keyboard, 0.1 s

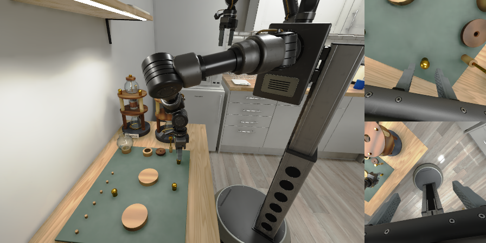R 241 35 995, 0 100 0, 61 0 79, 110. L 0 533 646, 0 100 0, -15 0 99, 42. Base. Camera 1361, 2 47 88, 100 -3 0

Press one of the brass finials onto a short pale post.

L> f7
